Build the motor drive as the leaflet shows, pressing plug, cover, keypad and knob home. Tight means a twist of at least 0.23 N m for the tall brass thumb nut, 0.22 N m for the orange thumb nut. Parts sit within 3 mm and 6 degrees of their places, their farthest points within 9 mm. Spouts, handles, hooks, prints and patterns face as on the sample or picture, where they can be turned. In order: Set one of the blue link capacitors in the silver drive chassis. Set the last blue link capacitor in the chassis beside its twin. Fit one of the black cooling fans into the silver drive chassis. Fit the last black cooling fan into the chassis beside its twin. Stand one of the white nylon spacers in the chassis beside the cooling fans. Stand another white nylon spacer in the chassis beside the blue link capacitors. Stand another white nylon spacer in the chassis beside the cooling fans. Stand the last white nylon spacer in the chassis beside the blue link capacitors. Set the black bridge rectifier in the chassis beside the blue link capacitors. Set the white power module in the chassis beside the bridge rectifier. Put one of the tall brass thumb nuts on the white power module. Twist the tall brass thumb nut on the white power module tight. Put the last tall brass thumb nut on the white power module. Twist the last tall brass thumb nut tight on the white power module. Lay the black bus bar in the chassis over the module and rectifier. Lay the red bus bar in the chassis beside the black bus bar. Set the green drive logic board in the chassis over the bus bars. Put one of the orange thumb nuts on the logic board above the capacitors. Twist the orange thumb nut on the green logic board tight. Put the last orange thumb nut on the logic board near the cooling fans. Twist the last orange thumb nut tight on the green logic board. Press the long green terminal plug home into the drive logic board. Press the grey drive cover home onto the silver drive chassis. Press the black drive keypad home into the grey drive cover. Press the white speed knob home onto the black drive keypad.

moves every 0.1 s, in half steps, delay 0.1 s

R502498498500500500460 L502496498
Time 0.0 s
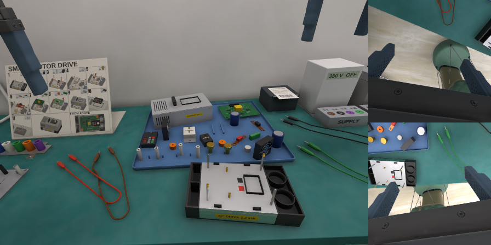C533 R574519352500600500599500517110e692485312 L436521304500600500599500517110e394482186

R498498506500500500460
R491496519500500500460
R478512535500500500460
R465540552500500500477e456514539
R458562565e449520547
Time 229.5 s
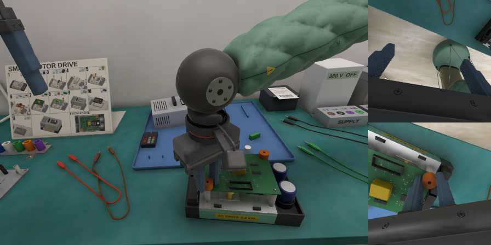C533 R506579313500600500406500467022e626489336 L436521304500600500599500517110e395481186

R502498496500602500500
R502498496500604500500
R502498496500604500500e478446463
R502498496500600500500
R502498496500600500500
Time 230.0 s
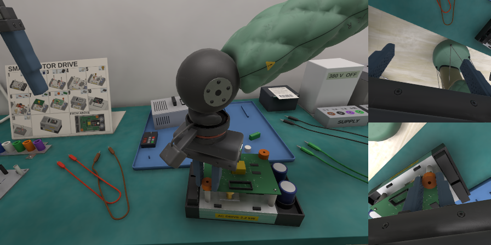C533 R506579313500600500420500560022e622473325 L436521304500600500599500517110e395481186

R502498496500596500500
R500498496500560500500
hold
hold
R500498496500500500500
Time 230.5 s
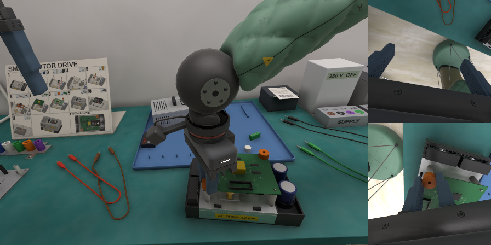C533 R507579313500600500464500593022e619466318 L436521304500600500599500517110e395481186

hold
R500498496500498500510
R500498496500498500507
hold
hold
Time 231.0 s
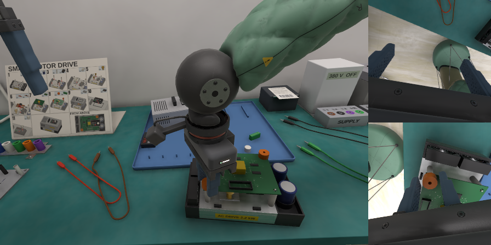C533 R506579312500600500464500593032e619466318 L436521304500600500599500517110e395481186

R504496500500492502500
R504496500500454502500
R504496498500414500500
R502498498500394498500
R502498500500394500500
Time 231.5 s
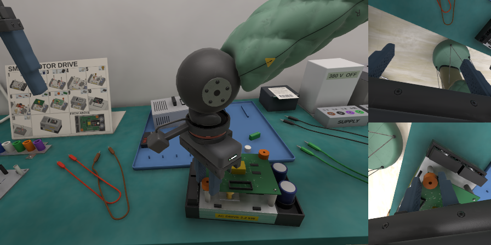C533 R506579312500600500428500569029e622475327 L436521304500600500599500517110e395481186

R502498498500392500500e509566548
R502498498500392500500
R502498498500392500500
R504498498500394502500e504562536
R504498498500394502500
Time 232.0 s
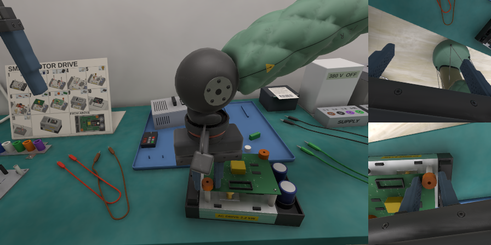C533 R506578312500600500401500483029e625489336 L436521304500600500599500517110e395481186

R502498498502394500500
R502498498502394500500
R502498498500392500500e498556526
R502498500500390500500
R502498500500390500500
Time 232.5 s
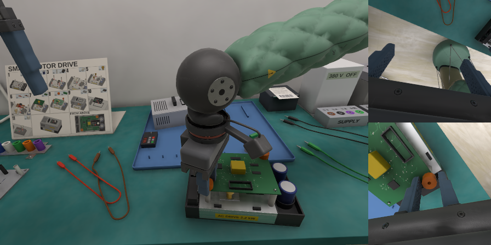C533 R506579312500600500472500404029e627506344 L436521304500600500599500517110e395481186

R502498498500390500500e495552520
R502498498500394500500
R502498498500392500500
R504498498500392500500e493550516
R502498498500394500500
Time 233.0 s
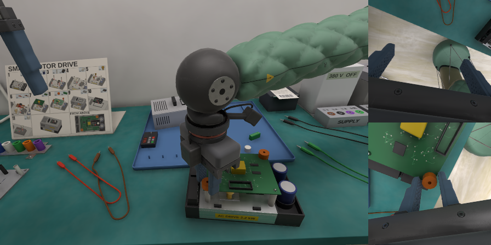C533 R506579312500600500561500421029e627516348 L436521304500600500599500517110e395481186

R502498498500392500500e493542512
R502498498500394500500
R502496498500392502500
R502498500500394500500e493542510
R502498500500392500500
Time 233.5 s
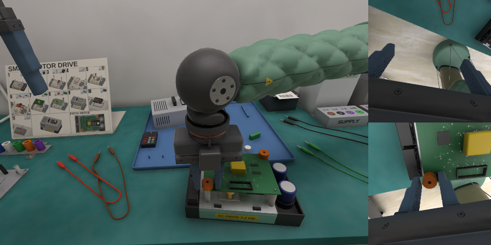C533 R506579312500600500599500511029e626527351 L436521304500600500599500517110e395481186

R502498498502392500500e488534507
R502498498502390500500
R504498498500392500500
R504498498500402500500e490532505
R502498498500438500500
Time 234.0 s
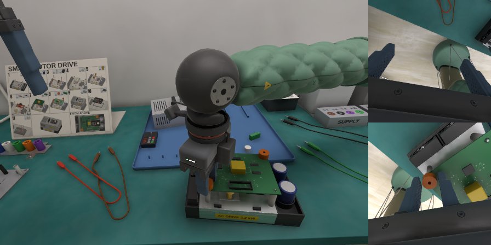C533 R506579312500600500533500594029e625537353 L436521304500600500599500517110e395481186

R502496498500478500500
R502496498500496500500
R502496498500500500471
hold
hold
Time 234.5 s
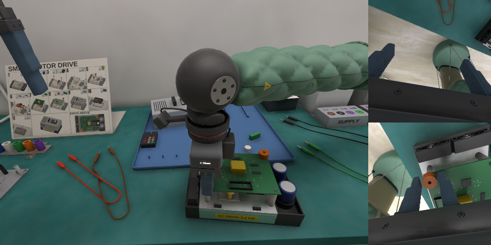C533 R506579312500600500515500599029e624538353 L436521304500600500599500517110e395481186

hold
R502498498500508502500
R502498498500546500500
R502498498500586500500
R502498498500604502500e506472496
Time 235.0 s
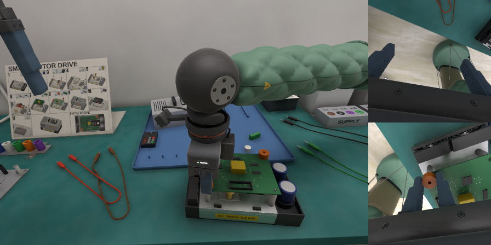C533 R506579312500600500538500592022e625536353 L436521304500600500599500517110e395481186

R502498498500610500500
R502498500500610500500
R502498500500608500500
R502498500500608500500e500468492
R502498498500608500500
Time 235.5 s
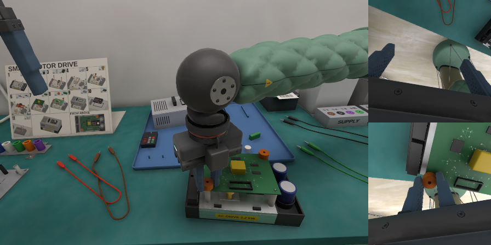C533 R506579312500600500599500514022e626526351 L436521304500600500599500517110e395481186

R502498498500606500500
R502498498500606500500e497464490
R502498498500610500500
R502498498500610500500
R504498498500608500500
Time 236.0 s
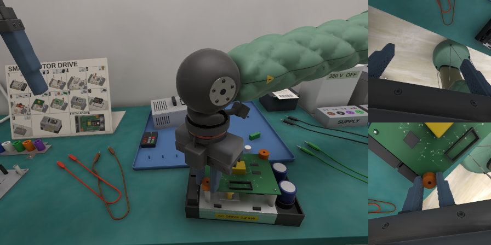C533 R506579312500600500563500422022e627515348 L436521304500600500599500517110e395481186

R504498498500606500500e497462486
R504498498500606500500
R502498498500606500500
R502498498500608500500e495458484
R502498498498608500500
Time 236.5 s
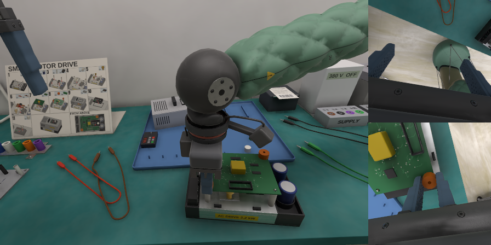C533 R506579312500600500475500403022e627506344 L436521304500600500599500517110e395481186

R502498498498606500500e491456478
R502498498500606500500
R502498496500610500500
R502498496500608502500
R502498496500608502500e484450471
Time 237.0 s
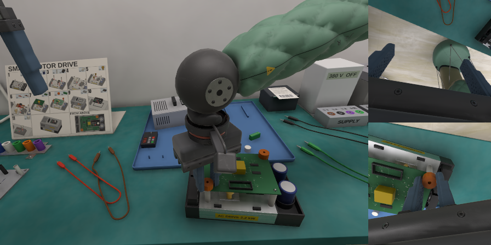C533 R506579312500600500402500481022e625488335 L436521304500600500599500517110e395481186

R502498496500608502500
R502498496500608502500
R502498496500608502500e478446459
R502498496500608502500
R502498496500600502500
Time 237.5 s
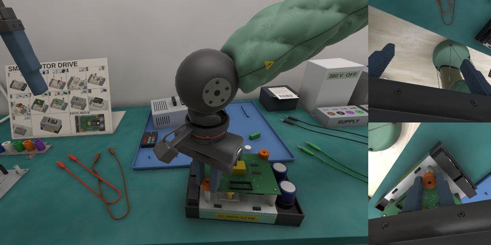C533 R506579312500600500433500575022e621471324 L436521304500600500599500517110e395481186

R502498496500562502500
R500498496500522502500
hold
hold
R502498496500498502510
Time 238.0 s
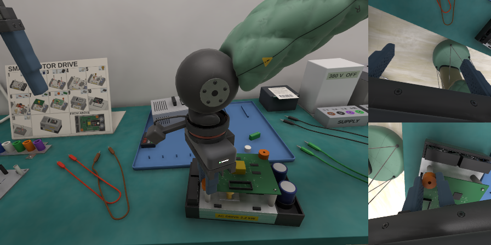C533 R506579312500600500467500594022e619467319 L436521304500600500599500517110e395481186

R502498496500498502507
hold
R502498498
R502498500500492500500
R502496500500454500500
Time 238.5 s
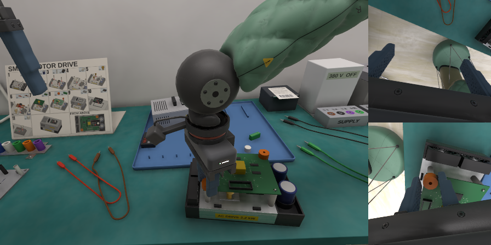C533 R506579312500600500466500594029e620467319 L436521304500600500599500517110e395481186

R502496498500412500500
R502498498500396502500
R502498500500394502500
R502498498502392500500
R502498498502392500500e502560540
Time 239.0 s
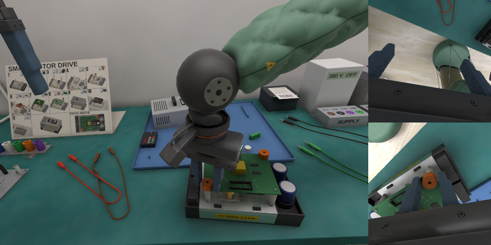C533 R506579312500600500407500537029e624480330 L436521304500600500599500517110e395481186

R502498498500392500500
R502498498500394500500
R502498498500390500500
R502498498500394500500e500556528
R502498498500394500500
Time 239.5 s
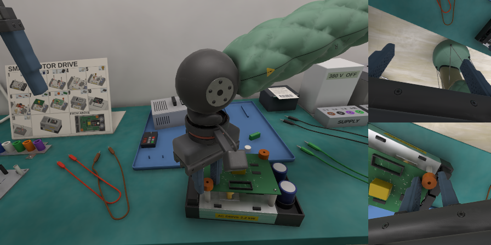C533 R506579312500600500421500439029e626496340 L436521304500600500599500517110e395481186

R502496498500392500500
R504498500500392502500e499554524
R504498500500392502500
R502498498500390500500
R502498498500392500500
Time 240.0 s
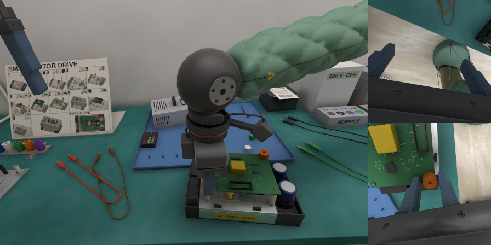C533 R506579312500600500523500403029e627512347 L436521304500600500599500517110e395481186

R502498498500394500500e493544514
R502498498502394500500
R502498498502392500500
R502496498500394500500e493544512
R502498498500392500500
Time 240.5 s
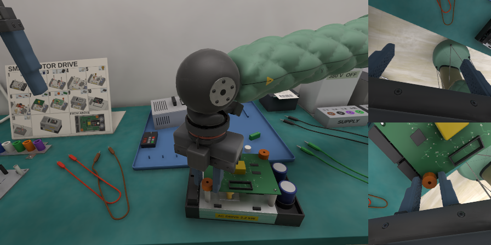C533 R506579312500600500595500469029e626523350 L436521304500600500599500517110e395481186

R502498498500394500500
R504498498500392500500e490540509
R502498498500394500500
R502498500500394500500
R502498500500394500500e492534506
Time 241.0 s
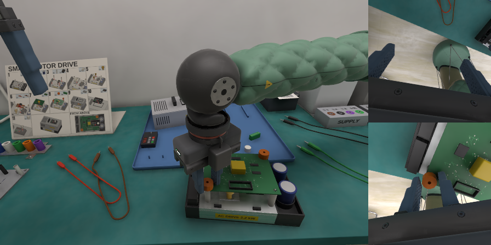C533 R506579312500600500576500565029e625534353 L436521304500600500599500517110e395481186

R504498498500394500500
R502496496500400500500
R502498498500436500500
hold
R502496498502498500500
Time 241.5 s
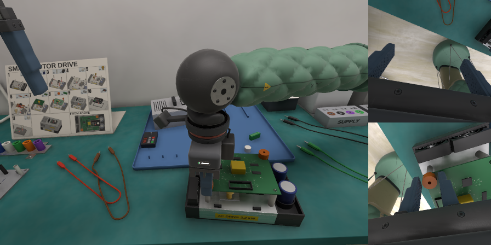C533 R506579312500600500518500598029e624539353 L436521304500600500599500517110e395481186

R502496498502500500496
hold
R504498500500500500496
hold
R504498498500500500496
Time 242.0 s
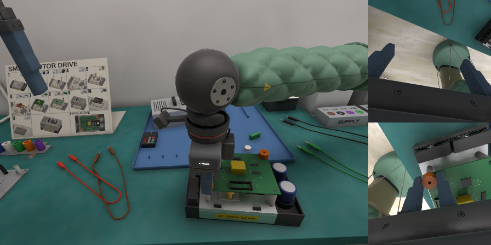C533 R506579312500600500517500598023e624539353 L436521304500600500599500517110e395481186

hold
R502498498500508500496
R502498498500546500505
R502498498500586502500e500478496
R502498498500604502500
R504498498500610502500
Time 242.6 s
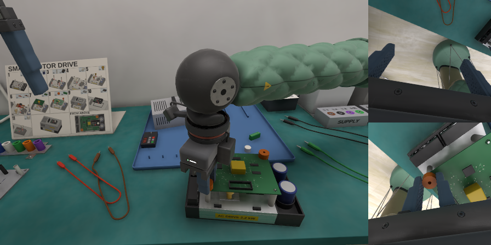C533 R506579312500600500558500582022e624536353 L436521304500600500599500517110e395481186

R504498498500608502500e506476496
R502498498500606502500
R502498498500608502500e502472494
R502498498500606502500
R502498498500608502500e502468492
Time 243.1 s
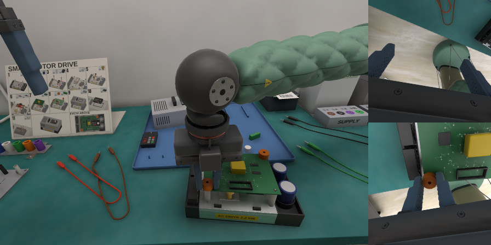C533 R506579312500600500600500492022e626527351 L436521304500600500599500517110e395481186

R502498498500606502500
R502498498500606502500
R502498498500606502500e499468490
R502500498500606502500
R502500498500610500500e497464488
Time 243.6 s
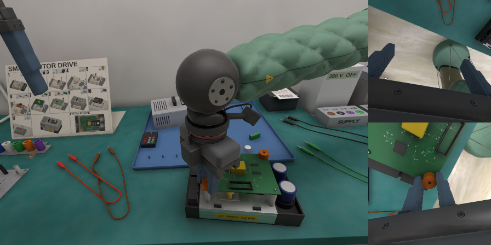C533 R506579312500600500536500407023e627514348 L436521304500600500599500517110e395481186

R502500498500608500500
R504500498500610500500e497458484
R504498498500612500500
R504498498500612500500
R502498498498614500505e489454479
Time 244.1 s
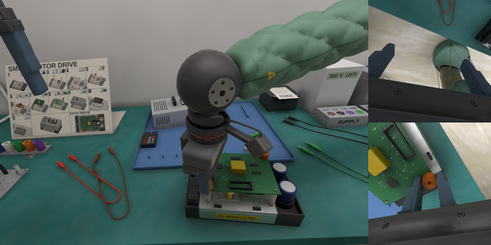C533 R506579312500600501440500420023e627502343 L436521304500600500599500517110e395481186

R502498498498612500500
R502498498500612500500
R502498498500612500500
R502498498498610500500e484450471
R502498498498612500500
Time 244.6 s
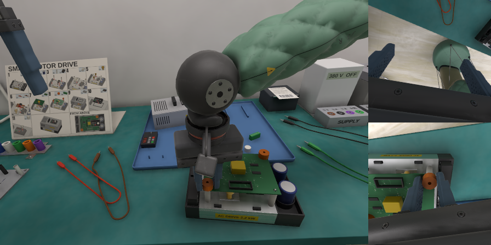C533 R506579312500600500400500500023e626490337 L436521304500600500599500517110e395481186

R502498498500610500500
R502498498500612500500
R502498498500612500500
R502496498500604500500
R504496500500566500500
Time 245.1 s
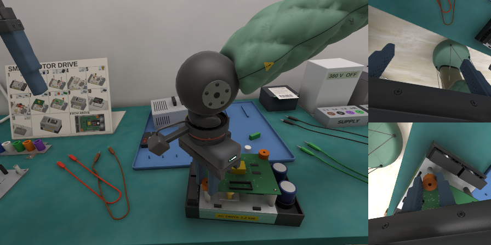C533 R506579312500600500447500585023e622474326 L436521304500600500599500517110e395481186

hold
hold
R504496498500502500505
hold
R504496498500500498510
R504496498502500498506
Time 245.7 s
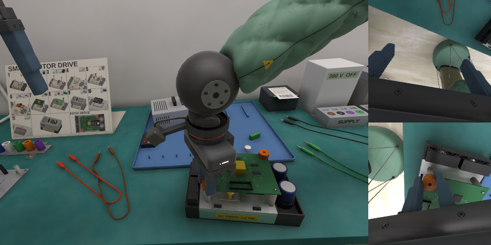C533 R506579312499600500465500594022e620469322 L436521304500600500599500517110e395481186

hold
R502496498500500500500
R502498498500494500500
R502496498500462500500
R502496498500426500500
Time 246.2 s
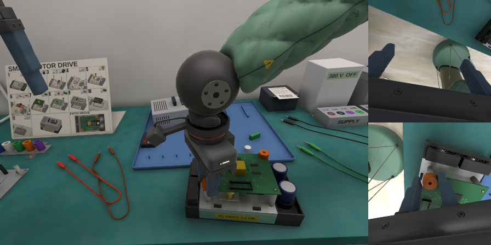C533 R506579312500600500464500593028e620469322 L436521304500600500599500517110e395481186

R504498500500410500500
R502496500500408500500
R502496498500410500500
R502498498500416500500e504550534
R502498498500448500500
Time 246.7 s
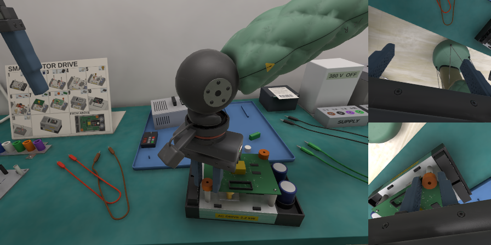C533 R506579312500600500405500531028e625485333 L436521304500600500599500517110e395481186

hold
R502496498500498502500
R502498498500500502496
hold
R502498498500500500496
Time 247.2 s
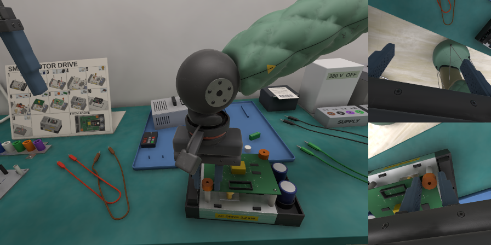C533 R506579312500600500401500517025e625486334 L436521304500600500599500517110e395481186

R502496498500500500496
hold
R502496500500500500496
R502496500500500500505
hold
R502498500500506500500
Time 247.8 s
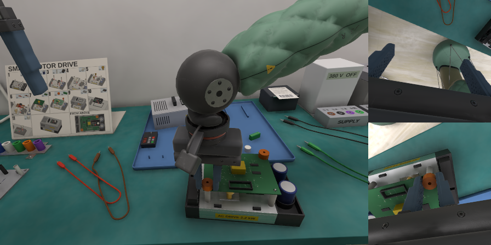C533 R506579312500600500401500517022e625486334 L436521304500600500599500517110e395481186

R502498500500530500500
R502500498500552500500
R502500498500540500500
hold
hold
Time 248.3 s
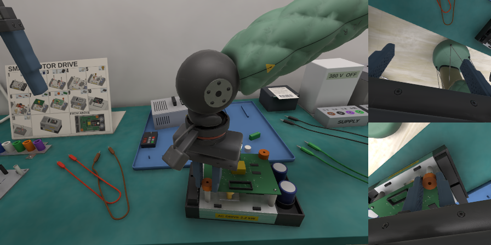C533 R506579312500600500408500540022e624483332 L436521304500600500599500517110e395481186

hold
R502500498500504500510
R502500498500504500508
hold
R502498498
hold
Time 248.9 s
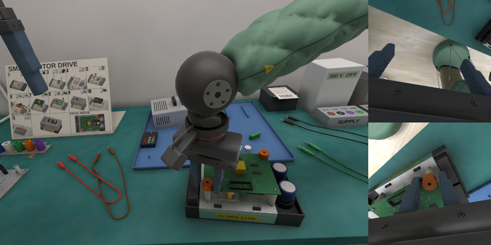C533 R506579312500600500409500541030e624482332 L436521304500600500599500517110e395481186

hold
hold
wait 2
R502480498
R504460502
R517452517502506502500
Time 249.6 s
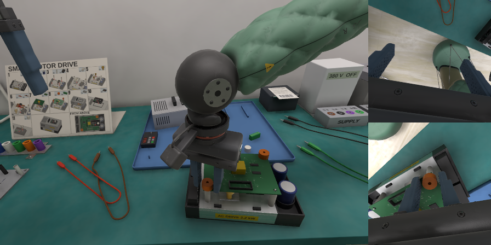C533 R506578312500600500409500541030e624482331 L436521304500600500599500517110e395481186

R532458536500512500500
R547470557500518500500
R558484575500524500496
R563496581500526500500
R563504583500526500500
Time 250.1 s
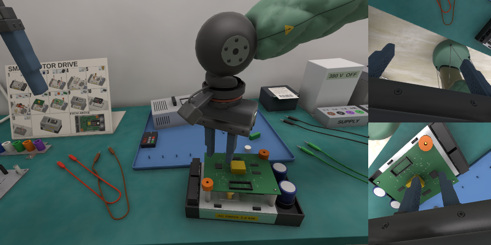C533 R517569327500600500417500556030e642481330 L436521304500600500599500517110e395481186

R563510581500524500500e546516501
R561514579502524500500e542516502
R561516579502526500500e540522506
R563520579500526500500e537526508
R563524579500524500500
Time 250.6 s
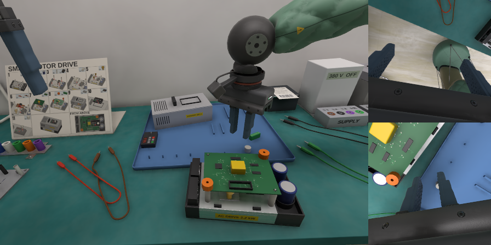C533 R532573348500600500431500572026e653484329 L436521304500600500599500517110e394481186

R561528579502524500500
R558534575502524498500
R554538571500522500500
R550544563500520500500
R541542550502516500500
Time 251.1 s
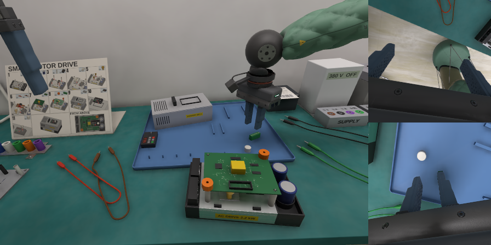C533 R548582369500600500449500586026e664491331 L436521304500600500599500517110e394481186

R524536527502510500500
R513526511
R504512502
R502502500
R502498500500500500500
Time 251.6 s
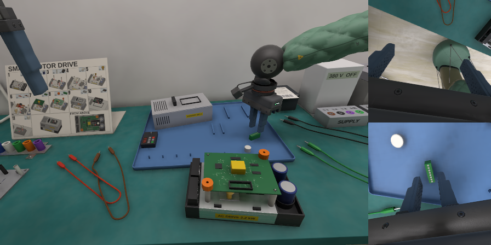C533 R553591377500600500456500590026e666496333 L436521304500600500599500517110e394482185

hold
R502500498
R502508498
R502518500
R502524500e487510511
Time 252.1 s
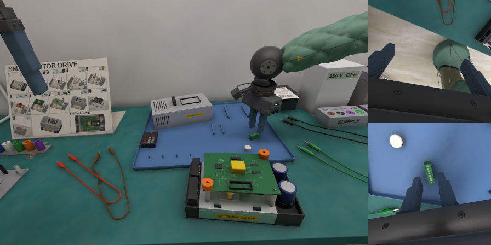C533 R554592377500600500457500590026e666497333 L436521304500600500599500517110e394482186

R502524498e485510511
R502516498
R502512498
R502504498
R502500498
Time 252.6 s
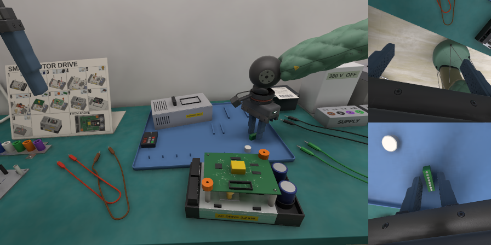C533 R554598377500600500456500590026e665498334 L436521304500600500599500517110e394482186

R502498500500502500474
hold
R502498498
hold
hold
